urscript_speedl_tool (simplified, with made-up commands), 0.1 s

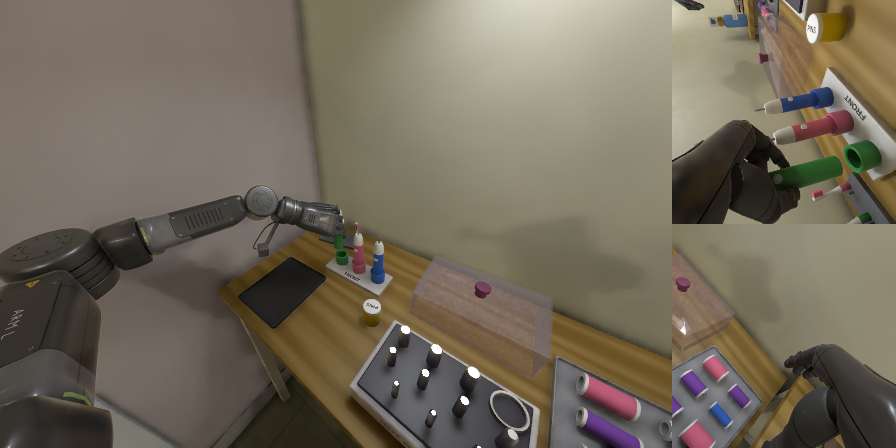R 464 243 30, 0 100 0, 41 0 91, 96, tips 15 -12 123, 21 106 124, 4 106 125, -13 107 122, -28 104 102. L -23 354 511, 39 59 70, -87 -3 50, 10, tips 15 -30 124, 15 -65 125, 6 -45 63, -10 -43 56, -22 -42 51. Base. Head 24 25. Camera 500, -4 55 83, 100 7 0

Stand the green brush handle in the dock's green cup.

right: speedl(in_tool([0.000, 0.005, 0.002, 0.00, 0.00, 0.00]), a=5)
right: rq_move(0)
right: set_thumb([0.000, 0.000, 0.000])
right: set_index([0.000, 0.000, 0.000])
right: set_middle([0.000, 0.000, 0.000])
right: set_ring([0.000, 0.000, 0.000])
right: set_little([0.000, 0.000, 0.000])
left: speedl(in_tool([-0.007, 0.002, 0.006, 0.00, 0.00, 0.00]), a=5)
left: rq_move(255)
left: set_thumb([0.000, 0.000, 0.000])
left: set_index([0.000, 0.000, 0.000])
left: set_middle([0.000, 0.000, 0.000])
left: set_ring([0.000, 0.000, 0.000])
left: set_little([0.000, 0.000, 0.000])
set_base([0.000, 0.000, 0.00])
set_head([0.00, 0.00])
